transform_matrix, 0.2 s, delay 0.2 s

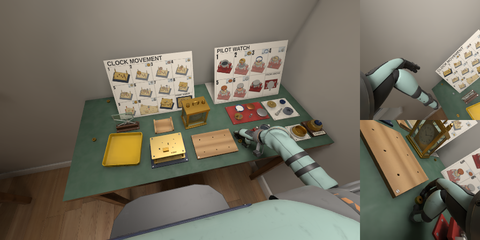R 339 -379 -1, 0 0 -100, 94 34 0, 16, tips 14 19 90, 14 59 92, 6 36 62. L 536 193 565, 0 0 -100, -100 0 0, 81, tips 13 10 103, 18 -89 104, 3 -90 105. Base. Head -12 53. Camera 74 -16 652, 57 -12 -81, -21 -98 0
right matrix: -0.337 0.941 -0.004 0.339 0.941 0.337 -0.002 -0.379 0.000 -0.004 -1.000 -0.001; gripper: 0.016; thumb: 0.014 0.019 0.090; index: 0.014 0.059 0.092; middle: 0.006 0.036 0.062
left matrix: 0.001 -1.000 0.000 0.536 -1.000 -0.001 0.000 0.193 0.000 0.000 -1.000 0.565; gripper: 0.081; thumb: 0.013 0.010 0.103; index: 0.018 -0.089 0.104; middle: 0.003 -0.090 0.105
base: 0.000 0.000 0.000
head: -0.208 0.931

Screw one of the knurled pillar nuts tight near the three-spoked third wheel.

right matrix: -0.337 0.942 -0.004 0.339 0.942 0.337 -0.001 -0.379 0.000 -0.004 -1.000 -0.002; gripper: 0.008; thumb: 0.015 0.024 0.090; index: 0.015 0.054 0.092
left matrix: 0.001 -1.000 -0.001 0.536 -1.000 -0.001 0.000 0.193 0.000 0.001 -1.000 0.565
